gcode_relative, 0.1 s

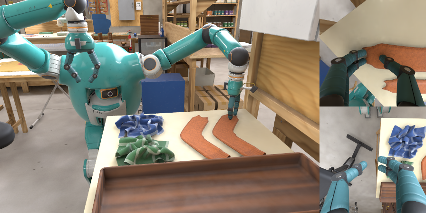R 438 -36 1011, 0 0 -100, 0 100 0, 24, tips 0 -22 145, 12 20 146, -12 20 146. L 421 525 819, -1 0 -100, 81 -59 0, 29, tips 0 24 146, 12 -23 147, -12 -23 147. Base. Camera 1220 83 1219, -91 16 -39, 18 98 -1

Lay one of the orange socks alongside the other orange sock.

T1 G91 G1 X0.0 Y0.0 Z0.0 A0.0 B0.0 C0.0 S25.0
T2 G91 G1 X0.2 Y-0.2 Z-1.6 A0.0 B0.0 C0.0 S29.6
